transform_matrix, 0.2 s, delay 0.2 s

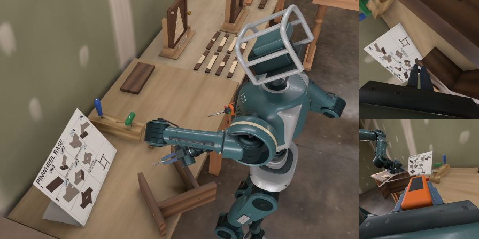R 206 -239 976, 71 71 -1, 71 -71 0, 42. L 396 172 959, 78 34 -53, -62 57 -54, 8. Base. Camera -87 1084 2240, 29 -64 -71, -92 -40 -2
right matrix: 0.010 0.708 0.707 0.206 0.009 -0.707 0.708 -0.239 1.000 -0.001 -0.013 0.976; gripper: 0.042
left matrix: -0.117 -0.618 0.778 0.396 -0.748 0.570 0.341 0.172 -0.654 -0.542 -0.528 0.959; gripper: 0.008
base: 0.000 0.000 0.000

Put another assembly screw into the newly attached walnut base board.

right matrix: 0.007 0.708 0.707 0.205 0.005 -0.707 0.708 -0.240 1.000 -0.001 -0.009 0.977; gripper: 0.032
left matrix: -0.116 -0.618 0.778 0.395 -0.747 0.571 0.341 0.171 -0.655 -0.541 -0.528 0.960; gripper: 0.000
base: -0.030 -0.051 -0.003
